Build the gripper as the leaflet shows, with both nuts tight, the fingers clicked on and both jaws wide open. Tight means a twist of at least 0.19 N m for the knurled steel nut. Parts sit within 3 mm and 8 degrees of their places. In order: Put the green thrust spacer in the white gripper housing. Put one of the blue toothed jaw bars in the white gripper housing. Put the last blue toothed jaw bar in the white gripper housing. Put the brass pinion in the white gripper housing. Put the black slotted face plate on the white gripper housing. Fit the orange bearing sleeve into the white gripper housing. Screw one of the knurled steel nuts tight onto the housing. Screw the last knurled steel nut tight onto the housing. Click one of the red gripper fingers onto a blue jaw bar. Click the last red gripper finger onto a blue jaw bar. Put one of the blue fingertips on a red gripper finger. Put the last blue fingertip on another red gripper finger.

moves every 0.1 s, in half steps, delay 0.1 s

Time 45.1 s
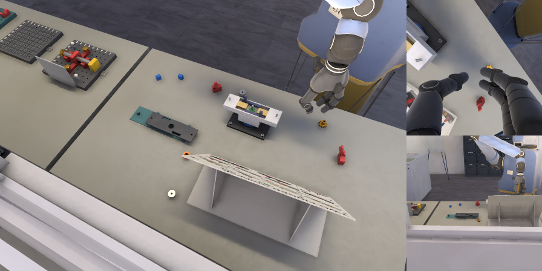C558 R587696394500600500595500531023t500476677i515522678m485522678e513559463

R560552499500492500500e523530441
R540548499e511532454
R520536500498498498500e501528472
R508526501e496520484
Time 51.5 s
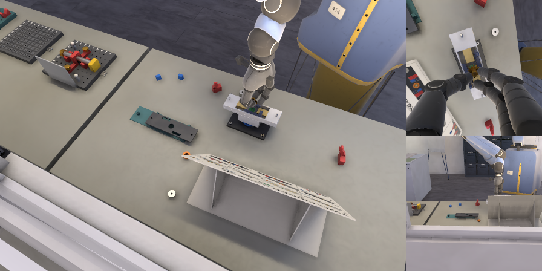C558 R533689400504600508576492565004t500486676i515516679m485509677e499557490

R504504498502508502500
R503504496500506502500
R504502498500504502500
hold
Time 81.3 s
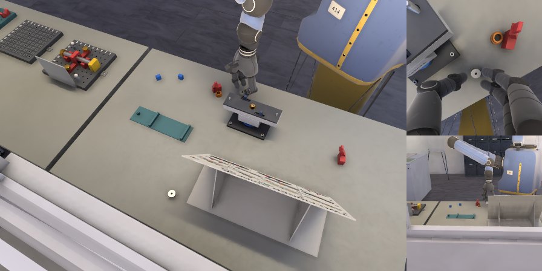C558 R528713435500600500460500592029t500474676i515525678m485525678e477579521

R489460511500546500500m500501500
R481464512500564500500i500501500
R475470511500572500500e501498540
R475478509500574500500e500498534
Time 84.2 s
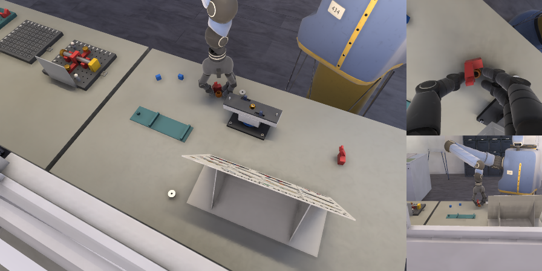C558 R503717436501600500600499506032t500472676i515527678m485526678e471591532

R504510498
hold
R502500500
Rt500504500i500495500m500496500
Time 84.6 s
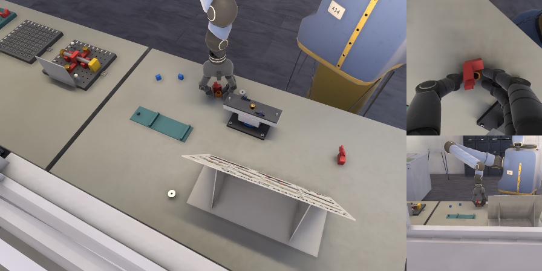C558 R503719435500600500600500506032t500472676i515527678m485526678e471592531

Rt500505500m500495500
Ri500495500m500495500
Rt500505500i500494500m500495500
Rt500504500i500495500m500495500
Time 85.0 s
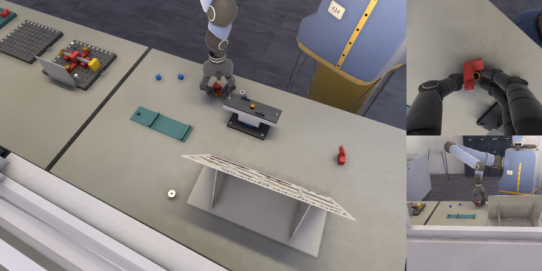C558 R503719436500600500600500506021t500477676i515521678m485521678e471592532

Rt500504500i500495500m500495500
Rt500499500i500499500m500495500
Rt500499500m500495500
Rm500495500
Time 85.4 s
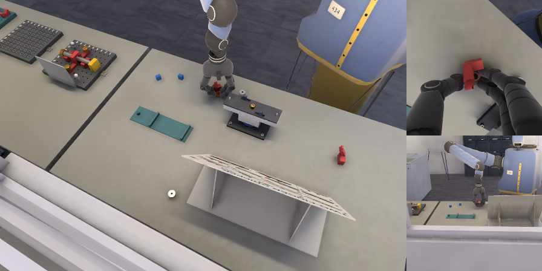C558 R503719436500600500600500506016t500478677i515519679m485515678e471592532

Rm500495500
Rm500495500
Rm500494500
Rt500503499i500497499m500498499
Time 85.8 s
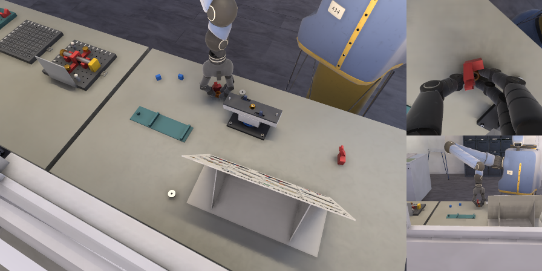C558 R503719435500600500600500506014t500478677i515519678m485511679e471592532

Rt500506498i500495498m500497498
hold
Ri500496499
Rm500498499
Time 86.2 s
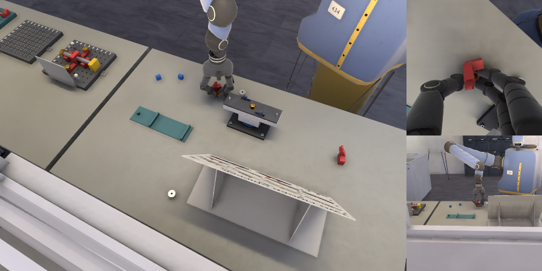C558 R503719436500600500600500506011t500480676i515517678m485509677e471592532

Ri500496499
hold
R504496498
R507486489e505488491
R512474478
R522452469500488500500i500497499
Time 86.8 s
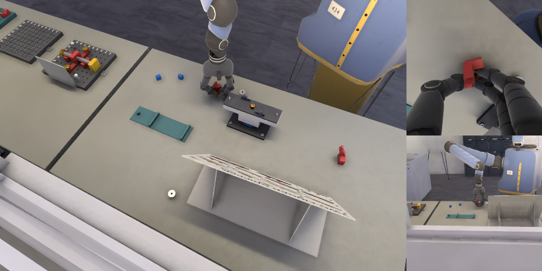C558 R503718435500600500600500506008t500482676i515516678m485508677e471591530

R524432469500478500500m500499500
R506420485500490502500t500499502i500499501m500499501
R484422500500512500500t500501502i500498501e517466528
R469440498500536498500t500502501i500497501e511480525
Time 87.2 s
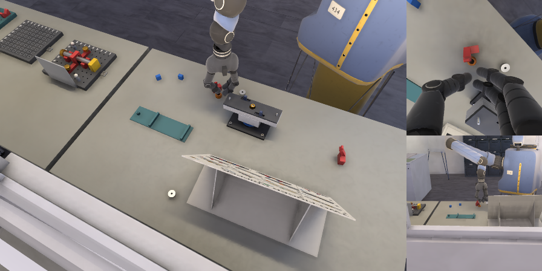C558 R506705429500600500599500515005t500483675i515513677m485507677e475583528

R464462486500554500500t500504500i500496500e503494506
R467480478500560500500t500505500i500495500e501500490
R484490482500540500500t500505500i500496500e501498490
R497496494t500505500
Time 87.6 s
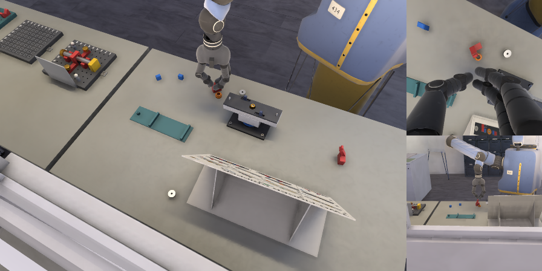C558 R498695426501600500597499475000t500488676i515509678m485507678e477579530

R502498500500502502500t500501500m500498500
R502498502t500504498i500497499m500496499
Rt500506497i500494498m500494498
R509496505500492500500t500503498i500498499m500498499
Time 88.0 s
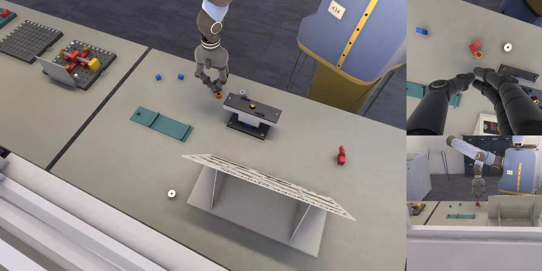C558 R497695426500600500596500473000t500491676i515507678m485506678e477579529

R518494512500482500500t500493500i500508500m500508500
R527494521500472500500t500484501i500518501m500518501
R531492526500464500500t500482501i500519501m500520501
R527492521500470500500
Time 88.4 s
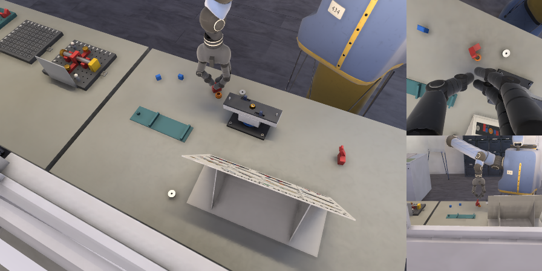C558 R500695429500600500599500485004t500485676i515512677m485512678e477579532

R515494510500484500500
R508498503502494500500m500502500
hold
hold
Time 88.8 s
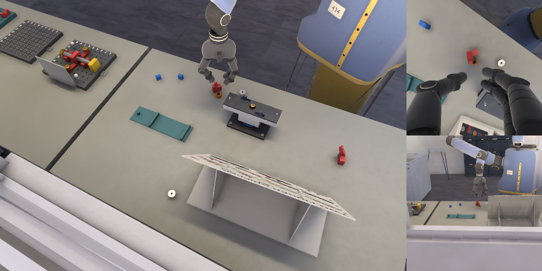C558 R504694432500600500600500500030t500473676i515525678m485526678e478578533

hold
Rt500499501i500501500m500501500
Rt500489504i500511503m500511503
Rt500471507i500529505m500533506
Rt500452503i500552502m500546503
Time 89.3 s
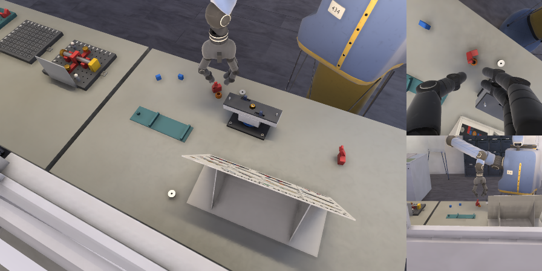C558 R504694432500600500600500500043t500466679i515532680m485532680e478578534

Rt500451497i500552497m500546498
Rt500467495i500536495m500535494
Rt500482495i500517496
Rt500490497
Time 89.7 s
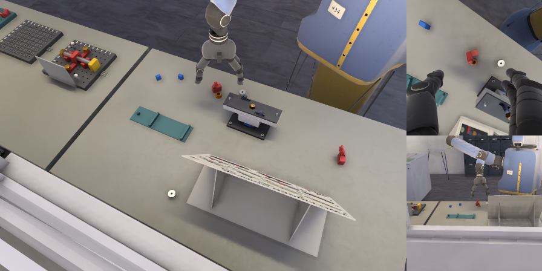C558 R504694432500600500600500500151t500413679i515588680m485585680e478578534

hold
Rt500504499i500495499m500496499
Rt500513500i500488499m500489499
Rm500489499
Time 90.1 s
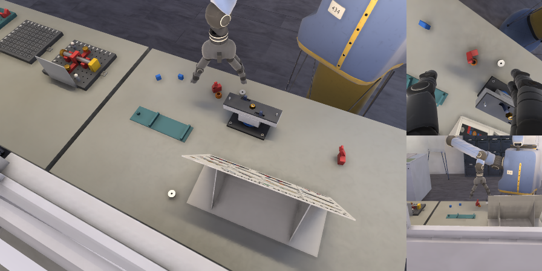C558 R504694432500600500600500500152t500411677i515586679m485586678e478578534

Rt500510499i500490499m500489499
Rt500508500i500489500m500488500
Rt500507500i500488500m500487500
Rt500506500i500488500m500487500
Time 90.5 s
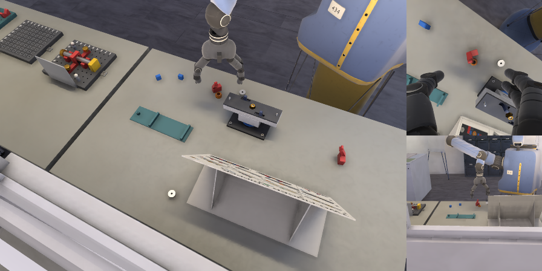C558 R504694432500600500600500500124t500425677i515572678m485570678e478578534

Rt500506500i500488500m500487500
Rt500507499i500488500m500487500
Rt500508499i500488500m500487500
Rt500509500i500488500m500487496
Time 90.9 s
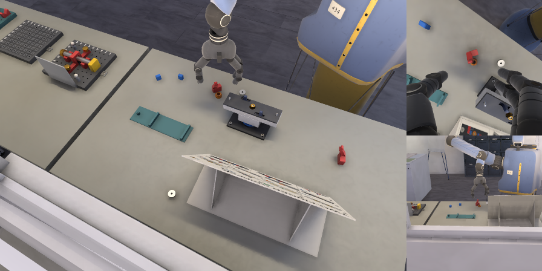C558 R504694432500600500600500500103t500432677i515559678m485556678e478578534

Rt500510500i500488494m500488490
Rt500510500i500488489m500486483
Rt500510500i500487483m500488487
Rt500510499i500489488m500491493
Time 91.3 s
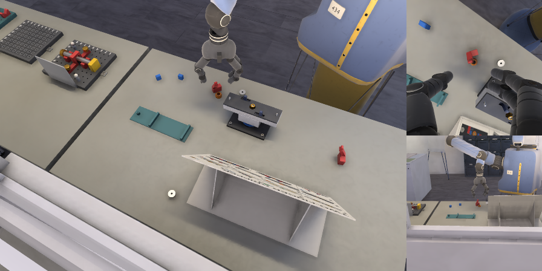C558 R504694432500600500600500500075t500443676i515542672m485538668e478578534

Rt500512491i500496493m500497498
Rt500512486i500497498m500498499
Rt500512485i500497500
Rt500510491i500499500
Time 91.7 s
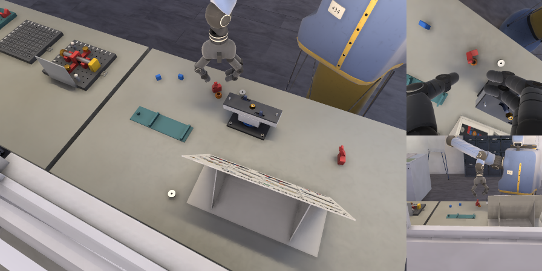C558 R504694432500600500600500500051t500459668i515533660m485530660e478578534

Rt500502502i500498499m500498499
Rt500495504i500499500m500499500
Rt500500498
Rt500503495
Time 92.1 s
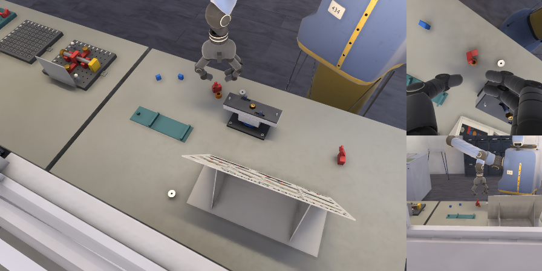C558 R504694432500600500600500500044t500463664i515530660m485529660e478578534

Rt500505496
hold
Rt500502500
hold
R502508500e498504502
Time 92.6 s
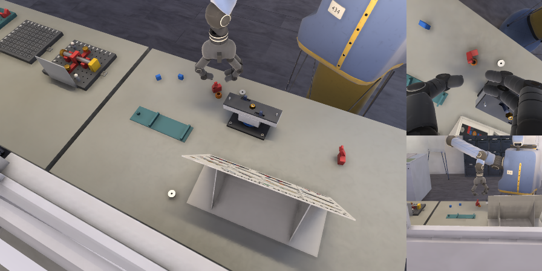C558 R504694432500600500600500500039t500468659i515530660m485529660e478578534

R502520500e494510499
R504534500e487522495
R504546500e485528492
R502550500
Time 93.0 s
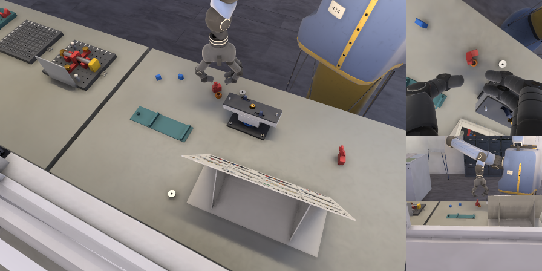C558 R504700432500600500600500500039t500469659i515530660m485529660e476581531

R502548500
R502544500
R504540500
R502530500
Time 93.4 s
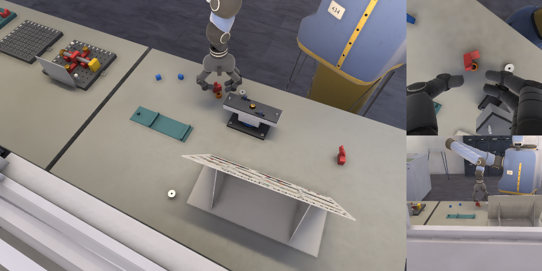C558 R504711432500600501600500500039t500469659i515530660m485529660e473587528

R502522500e494514497
R502514500
R504510500498498500500
hold
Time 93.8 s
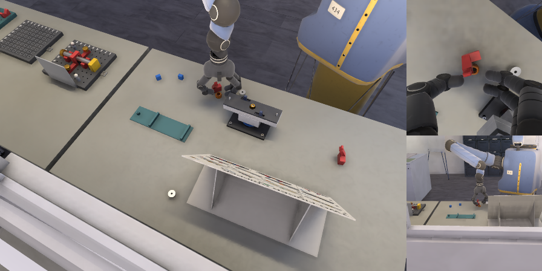C558 R504717432500600500600500500039t500469659i515530660m485529660e472589528

R502500500
hold
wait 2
R501500506
R499504510
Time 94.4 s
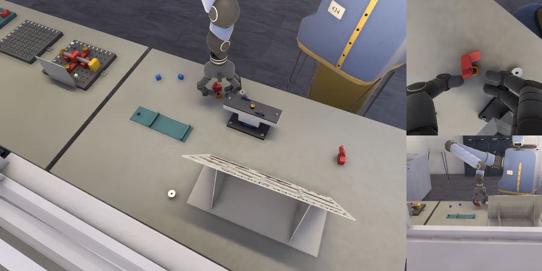C558 R504717432500600500600500501039t500469659i515530660m485529660e472590528

R500512514
R500520514
R499522508
R500520502
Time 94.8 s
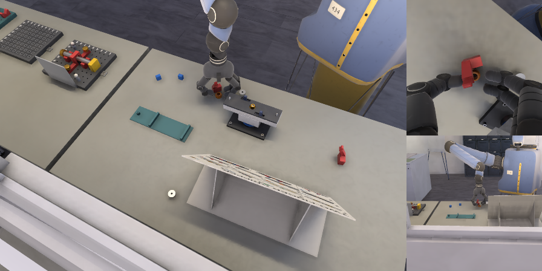C558 R503721435500600500600500501039t500469659i515530660m485529660e471593530

R502514500
R504510500
hold
R502502500
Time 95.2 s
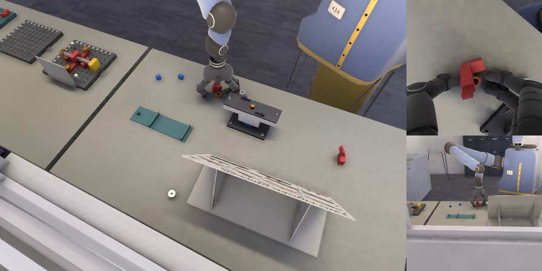C558 R503724435500600500600500501038t500469659i515529660m485529660e470594529

Rt500504500i500496501m500496501
Rt500505500
Ri500495501m500495501
Rt500503500i500495500m500495500
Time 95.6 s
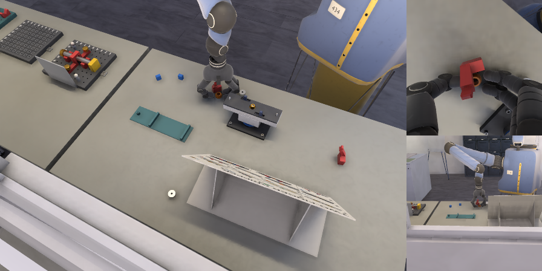C558 R503724435500600500600500501030t500473659i515526660m485525660e470595529

Rt500503500i500495500m500495500
Ri500495500m500495500
Rt500503500i500496500m500495500
R504502502t500503500i500496500m500496500
